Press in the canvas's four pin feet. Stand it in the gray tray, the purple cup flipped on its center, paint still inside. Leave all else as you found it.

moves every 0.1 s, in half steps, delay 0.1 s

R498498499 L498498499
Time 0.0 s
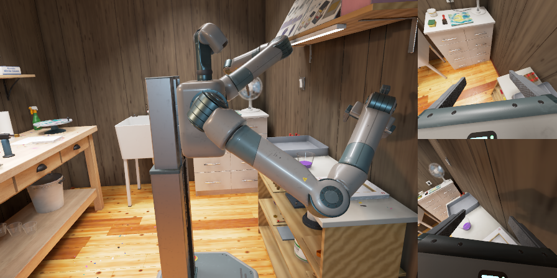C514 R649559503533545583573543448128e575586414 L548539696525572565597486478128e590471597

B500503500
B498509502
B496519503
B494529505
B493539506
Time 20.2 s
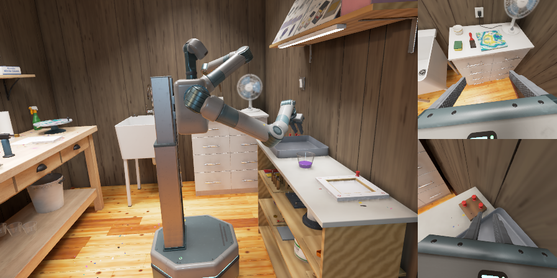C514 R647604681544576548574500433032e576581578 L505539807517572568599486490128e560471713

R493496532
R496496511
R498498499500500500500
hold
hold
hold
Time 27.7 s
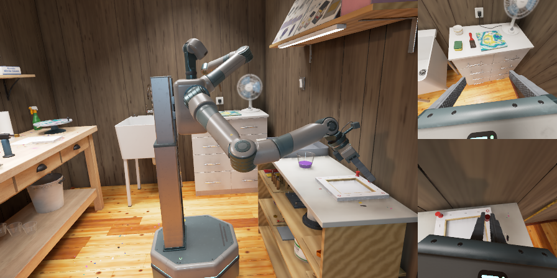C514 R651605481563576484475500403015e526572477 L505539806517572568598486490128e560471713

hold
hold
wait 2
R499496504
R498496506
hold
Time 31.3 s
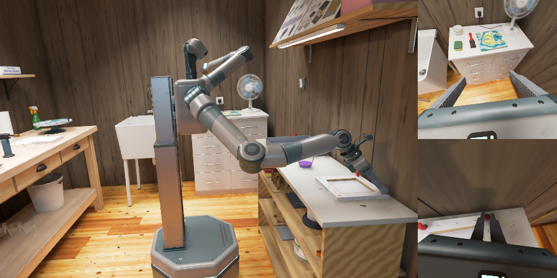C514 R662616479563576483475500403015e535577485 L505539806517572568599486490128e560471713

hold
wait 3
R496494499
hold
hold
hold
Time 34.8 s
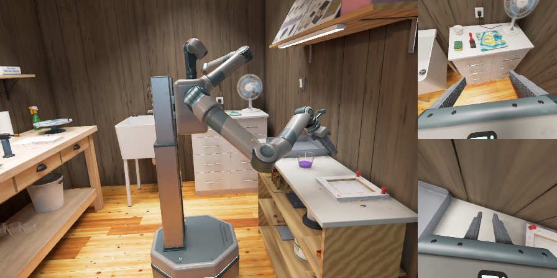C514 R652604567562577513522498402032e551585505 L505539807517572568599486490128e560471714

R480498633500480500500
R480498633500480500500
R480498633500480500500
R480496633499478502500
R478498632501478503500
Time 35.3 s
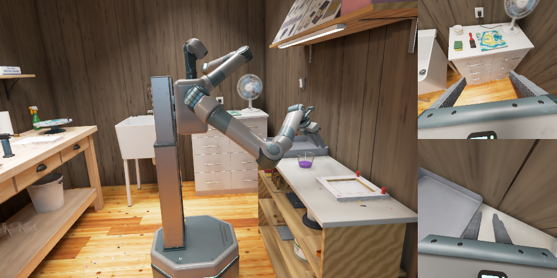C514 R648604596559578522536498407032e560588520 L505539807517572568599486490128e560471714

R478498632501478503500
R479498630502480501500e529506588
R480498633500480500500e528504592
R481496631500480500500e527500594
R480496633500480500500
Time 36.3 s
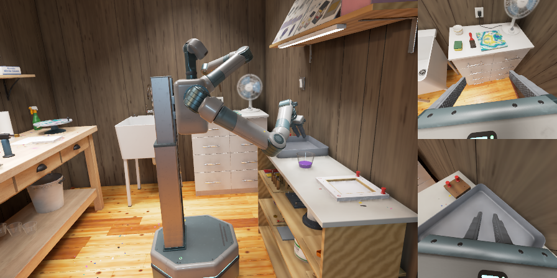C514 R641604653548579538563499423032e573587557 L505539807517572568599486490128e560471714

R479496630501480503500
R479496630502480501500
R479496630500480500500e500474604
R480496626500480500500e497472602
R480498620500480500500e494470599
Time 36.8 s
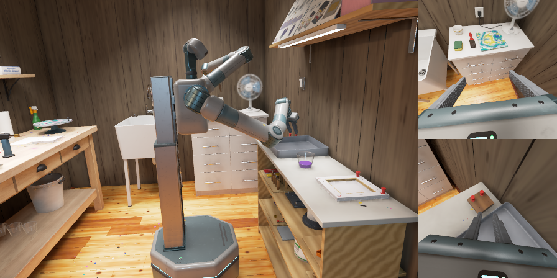C514 R638604682541580544574499433032e575581578 L505539807517572568599486490128e560471713

R483498593500484500500
R488496561
R494496530502494501500
hold
hold
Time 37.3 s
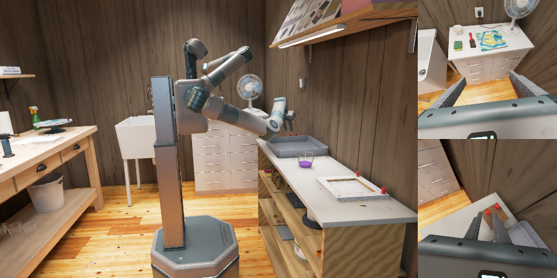C514 R635604698536580548580500440032e574576594 L505539807517572568598486490128e560471713

hold
hold
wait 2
R498498495
hold
hold
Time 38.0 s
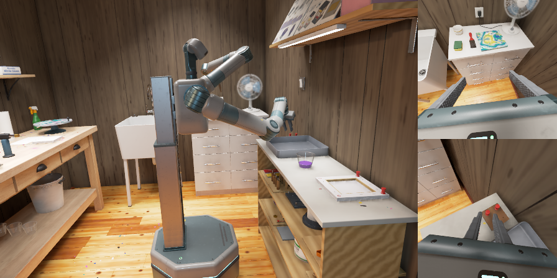C514 R635604698536580548580500440032e574576594 L505539807517572568599486490128e560471713

R499498497
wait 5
R500502500
R502508505
R509522511
R513534519e497494520
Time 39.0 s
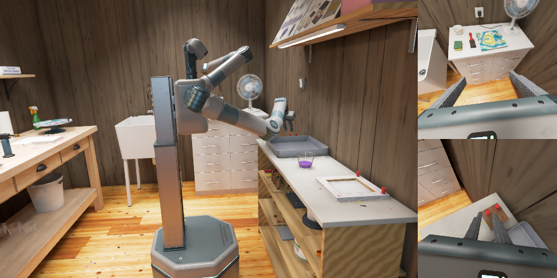C514 R636605698536580548580500440032e574576594 L505539807517572568598486490128e560471713

R515542524e502484520
R517540525501500498500
R514530520
R509522511
hold
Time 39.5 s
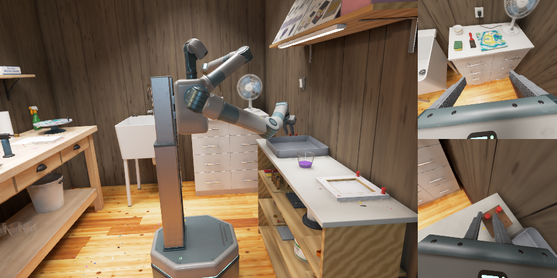C514 R639613703536580548580500440032e574574598 L505539807517572568599486490128e560471713

hold
R498498499
R498498499500500500468
hold
hold
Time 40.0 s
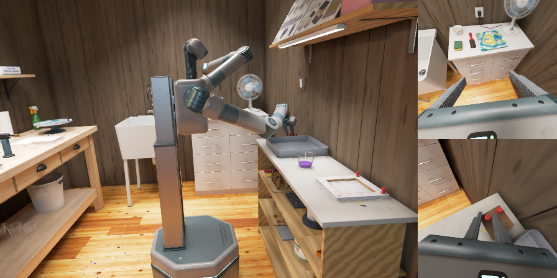C514 R640615704536580548580500440018e574575599 L505539807517572568598486490128e560471713

hold
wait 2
R499484497
R497468497
R496442492500502500500
R494424481500504500500
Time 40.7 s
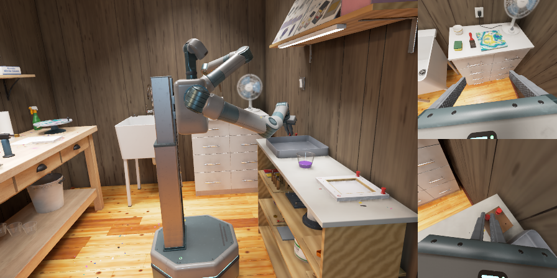C514 R640612704536580548580500440014e574574599 L505539807517572568599486490128e560471713

R491412452500508500500
R487414421500512500500
R483432395500516500500
R479452381500520500500
R478476372499522502500e505532406
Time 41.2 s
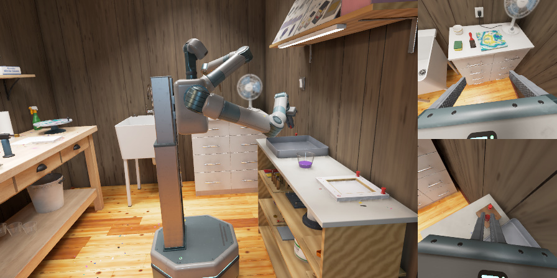C514 R638595691540580545575500434014e579571589 L505539807517572568598486490128e560471713

R478490368499522502500e497538404
R476498365499522502500
R478500361500522500500
R476500361500524500500
R476500361499524502500
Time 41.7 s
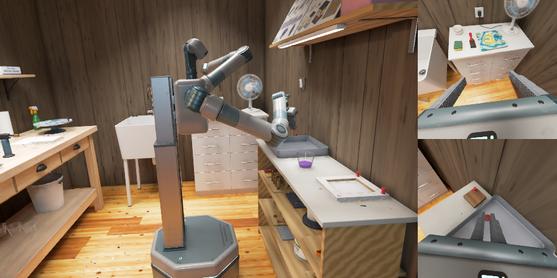C514 R633593663547579539563500423014e578578568 L505539807517572568599486490128e560471713

R476500361499524502500
R476500361497524501500
R476502361497524501500e481500388
R476500361497524501500e480490385
R476500361499522502500e474490385
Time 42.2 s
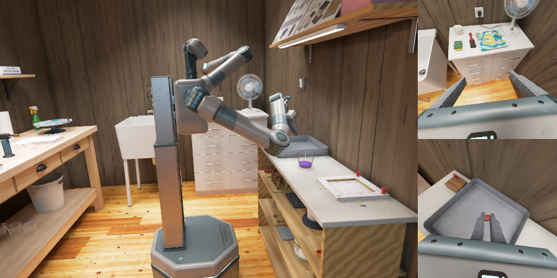C514 R627593634553579529549500413014e574582546 L505539807517572568598486490128e560471714

R476500361499522502500
R476500361499522502500
R476500361500524500500
R475500363500524500500
R475500363500524500500
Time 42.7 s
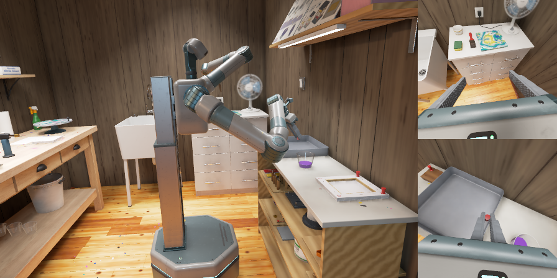C514 R622593605557580521534500406014e566581522 L505539807517572568598486490128e560471714

R476500365497524501500
R477498363497524501500
R477498363498524499500
R475498363500524500500
R474500364500522500500
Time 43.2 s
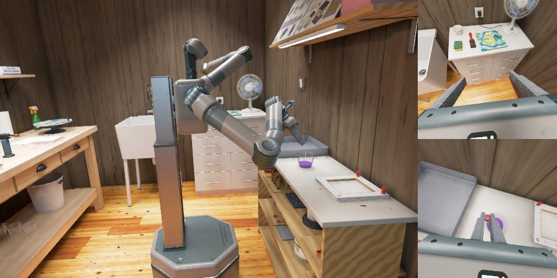C514 R617594575560580510517500401014e552579500 L505539807517572568598486490128e560471714

R474498364500522500500
R476500365500522500500
R476504367500524500500
R477520370497524501500
R476536373497522501500e399442423
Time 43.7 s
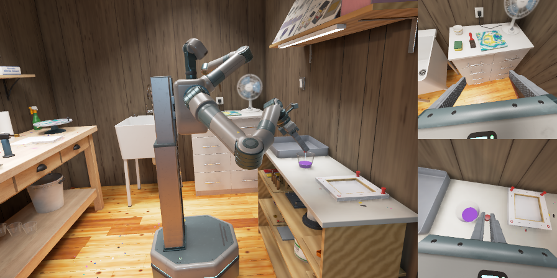C514 R611594546560580500500501400014e532571480 L505539807517572568598486490128e560471713

R476550378498520499500
R479554389500518500500
R484546418500514500500
R490530450500510500500
R494514479
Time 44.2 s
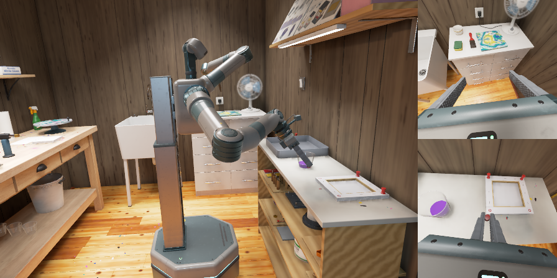C514 R607604523559580492486500401014e512559466 L505539806517572568598486490128e560471714

hold
hold
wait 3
R499498504
hold
R499498504
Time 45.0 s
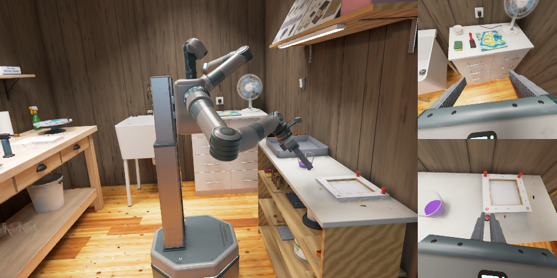C514 R607606522559580491485500401014e510557465 L505539806517572568599486490128e560471713

hold
hold
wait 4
R506500500
R518506498
R540514495
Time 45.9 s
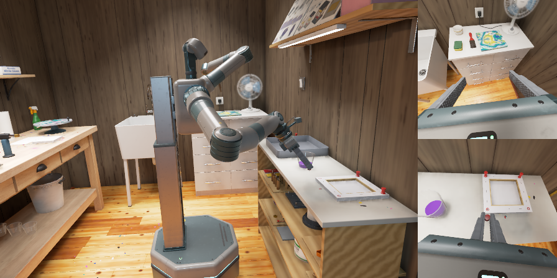C514 R607606522559580491485500401014e510558465 L505539806517572568598486490128e560471713

R555518493
R555522493
R544524494
R525524496
R511524499
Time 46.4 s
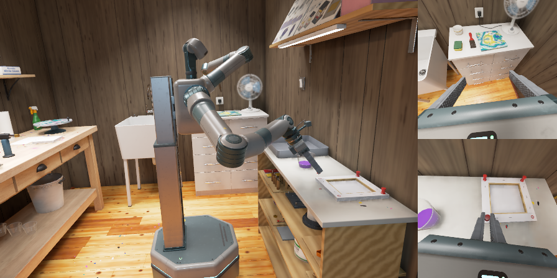C514 R618611520559580491485500401014e515565469 L505539806517572568599486490128e560471713

R500524500
R498524499
R498524499
R498526499
R498534499
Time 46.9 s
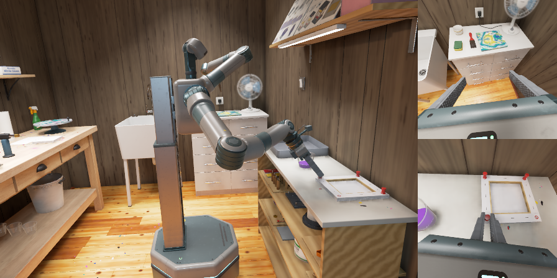C514 R619615520560579491485500401015e515567470 L505539807517572568598486490128e560471713

R498538499
R497536501
R496538501
R496526501
R496514501
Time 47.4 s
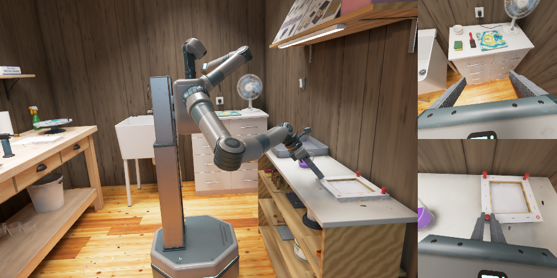C514 R619617520562578490485500401015e514569471 L505539807517572568598486490128e560471713

R496504501
R496494501
R496492501
hold
hold
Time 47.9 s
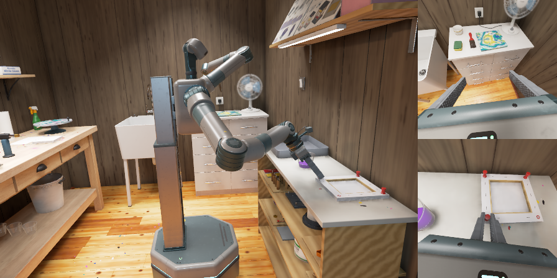C514 R619617520560580491485500401015e515568471 L506539806517572568599486490128e560471713

hold
hold
R497496501500500500517
hold
hold
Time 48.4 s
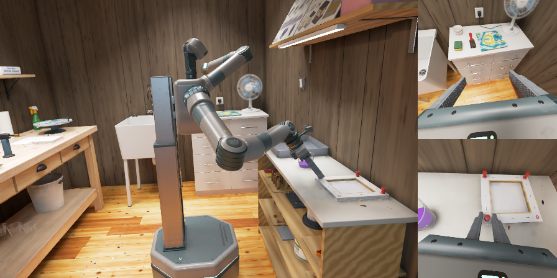C514 R619616520559580491485500401032e515568470 L505539806517572568598486490128e560471713

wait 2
R499486502
R499470502
R499442508500498500500
R501420522500496500500
R507414555500490500500e551494517
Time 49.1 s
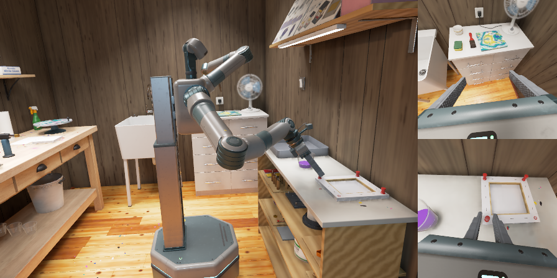C514 R619612520559580491485500401032e516567470 L505539806517572568599486490128e560471713

R512422589500486500500
R515448617500480500500
R517470630500478500500
R517488637500476500500
R519494637501476498500
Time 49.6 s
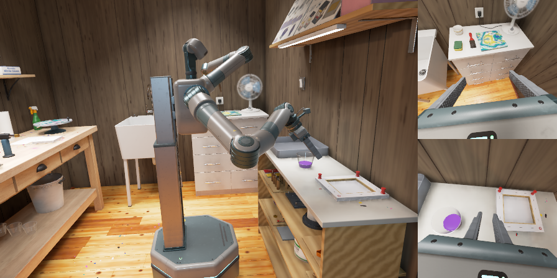C514 R621598538560580497496500400032e530570478 L505539807517572568599486490128e560471713

R518498639501478498500
R516500639500478500500
R518498639500478500500
R516498639500476500500
R517496637501476498500
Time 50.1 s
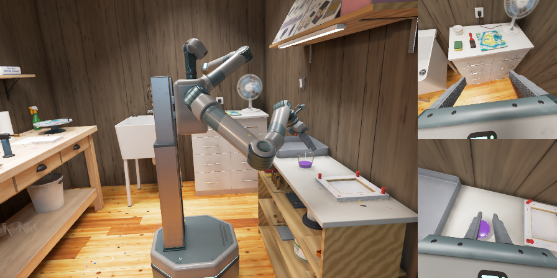C514 R626598568559580507512500401032e548579496 L505539807517572568599486490128e560471713

R517498637501476498500
R516498639500476500500
R518498639500476500500
R519496637500476500500
R517498637503476499500
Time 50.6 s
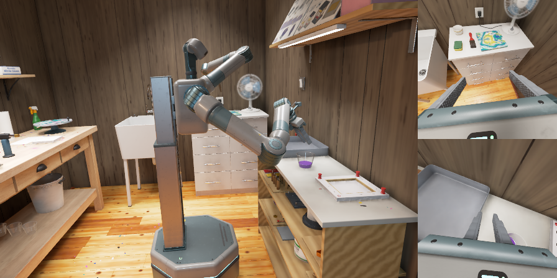C514 R631598598557580517530499405032e562582517 L505539807517572568599486490128e560471713

R517496637503476499500
R515498636503476499500
R517496637500476500500
R517498637500476500500
R517498637501476498500
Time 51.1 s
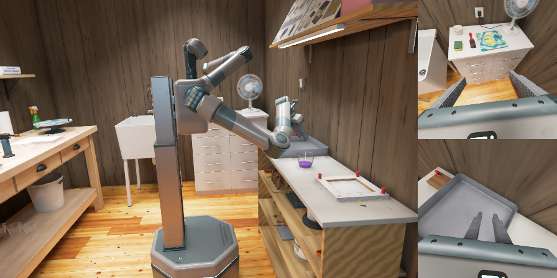C514 R635598627553580527546500411032e572581538 L505539807517572568599486490128e560471714

R515498636503478499500
R515498634503478499500
R517496635503476499500
R517496635501476498500
R517496635501476498500
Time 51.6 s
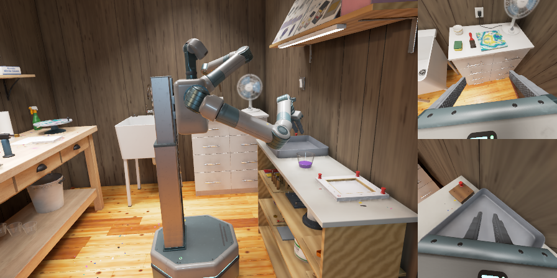C514 R640598657548580536561500421032e578577560 L505539807517572568599486490128e560471714

R515498634500478500500
R516502632502478501500
R515514630503478499500
R514526619503478499500
R510532588501484498500
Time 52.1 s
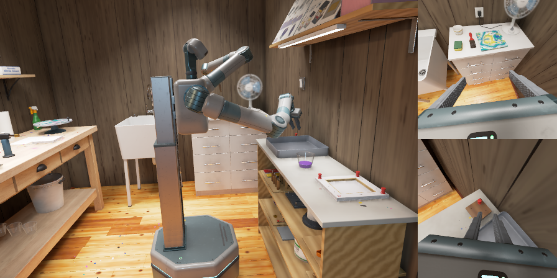C514 R644599687540580544574500432032e580569584 L505539807517572568599486490128e560471714

R508526551
R504516520
hold
hold
hold
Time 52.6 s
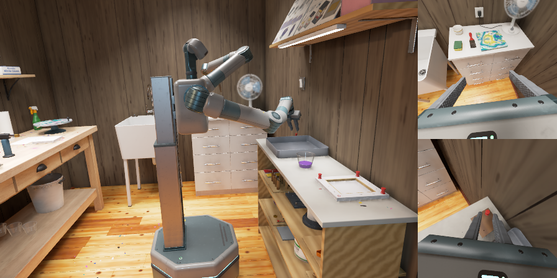C514 R646604699538580546578500438032e578566595 L505539807517572568598486490128e560471713

hold
hold
hold
R498496495
R498496493
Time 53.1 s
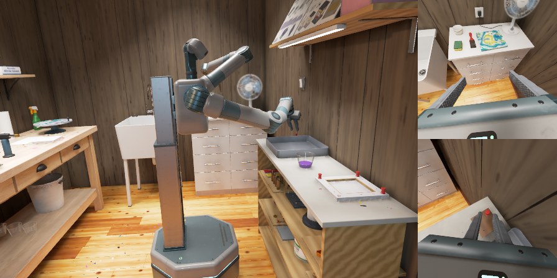C514 R646604699538580547578500438032e578567595 L505539807517572568599486490128e560471713

hold
hold
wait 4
R500502500
R502508505
R508520513
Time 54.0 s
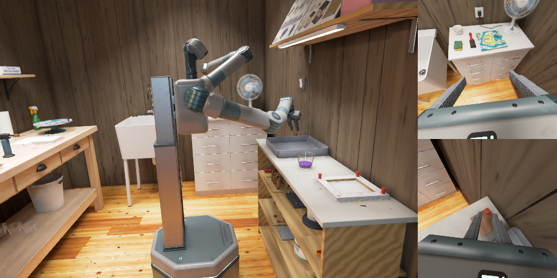C514 R647604699538580547578500437032e578567595 L505539807517572568599486490128e560471713

R514532520500498500500
R517540525
R518542523
R513532519
R509522511
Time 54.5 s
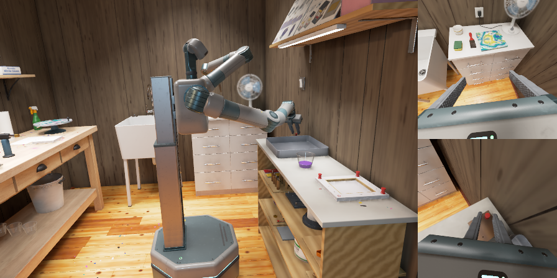C514 R650612703537580547579500438032e576566601 L505539807517572568599486490128e560471713

hold
hold
hold
R499498497500500500468
hold
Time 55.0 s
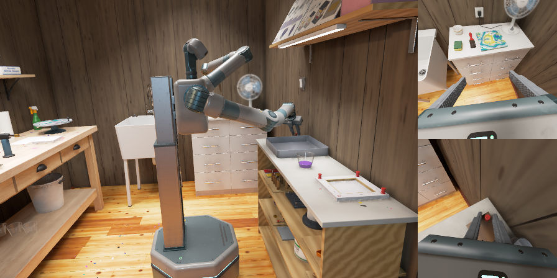C514 R651614705537580547579500438032e575566604 L505539807517572568598486490128e560471713

hold
hold
R497496497
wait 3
R496486499
R497470497
R498444493503502499500
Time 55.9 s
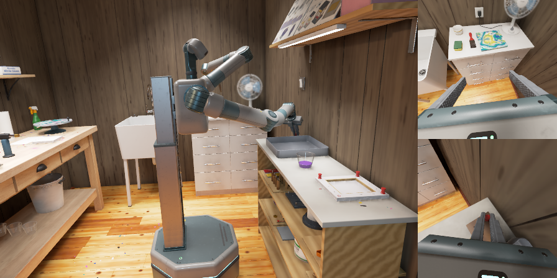C514 R651614705537580547579500438015e575566604 L505539807517572568599486490128e560471713

R496424482
R492414455500508500500e521488458
R485412427500510500500
R481430401500516500500
R478450385500518500500
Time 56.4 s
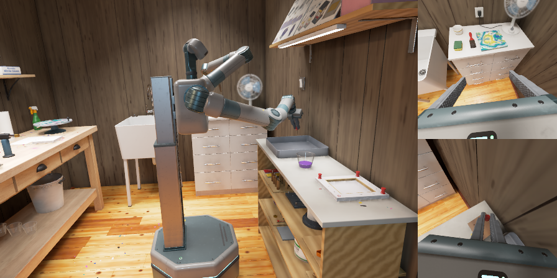C514 R650600699539580546576500435015e579563597 L505539807517572567599486490128e560471713

R478474374499520502500
R476488371499520502500
R476498367499520502500
R476502367499522502500e493538398
R474500364499522502500e488536399
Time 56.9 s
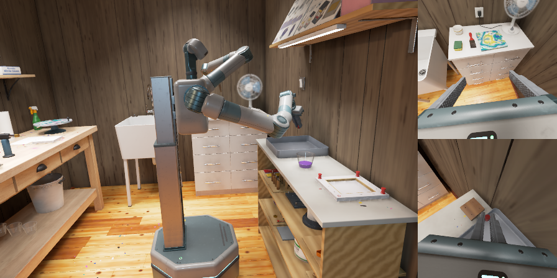C514 R645593673546579540566500425015e582569574 L505539807517572568599486490128e560471713

R474500364499522502500e483534401
R475500363499522502500
R475502363499522502500
R475502363499522502500
R474500364500522500500
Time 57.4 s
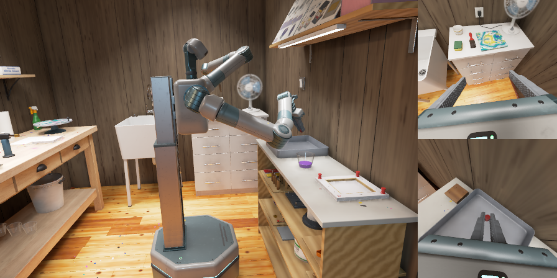C514 R640593645551580532553500415015e578576551 L505539807517572568599486490128e560471714

R474500364500522500500
R474500364497522501500
R477500363499522502500
R476500365499522502500
R476500365500522500500
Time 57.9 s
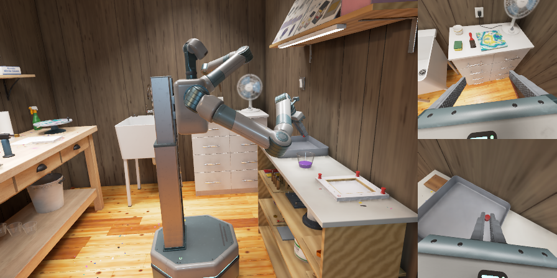C514 R634593616556580524539500408015e571579530 L505539807517572568598486490128e560471714

R474500364498522499500
R474500364498522499500
R474500364499520502500
R474500366499522502500
R476498367499522502500
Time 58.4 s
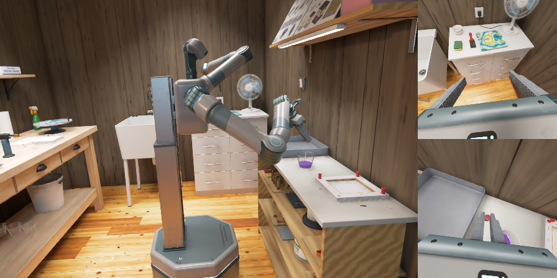C514 R629594588559580515524500403015e559579509 L505539807517572568598486490128e560471714

R476498367500522500500
R476498365500522500500
R476498367500522500500
R474498366500522500500
R473498368498522499500
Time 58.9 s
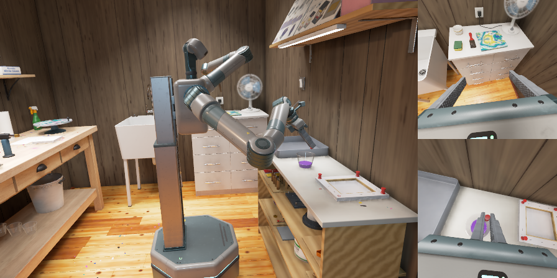C514 R624593559560580505508500400015e543574489 L505539807517572568598486490128e560471714

R474498366498522499500
R475498369497522501500
R476498367499522502500
R476498367499522502500
R474498366500522500500
